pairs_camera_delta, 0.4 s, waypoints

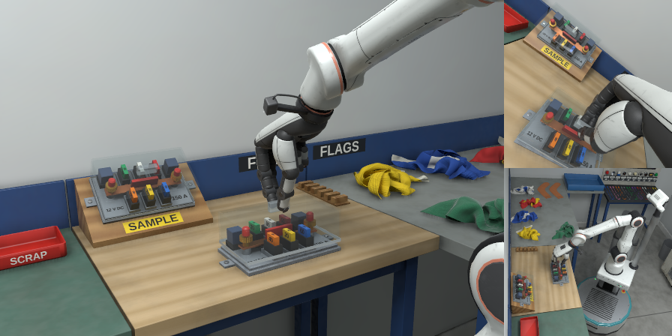R 51 62 962, 1 97 26, -50 -22 84, 5, tips 21 52 176, 26 78 177, 9 78 177, -14 58 82, -30 58 74. Base. Camera 415, -2 -97 -26

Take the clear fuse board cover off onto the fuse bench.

position x=+0 y=-10 z=-3 rotation rx=+0.2 ry=+0.3 rz=-0.4 grip=-5 thumb thumb_x=+8 thumb_y=+50 thumb_z=-27 index index_x=+2 index_y=-27 index_z=-12 middle middle_x=-2 middle_y=-25 middle_z=-14 ring ring_x=+0 ring_y=+2 ring_z=-3 little little_x=+0 little_y=+1 little_z=-2 | base forward=+0 left=+0 turn_left=+0.0
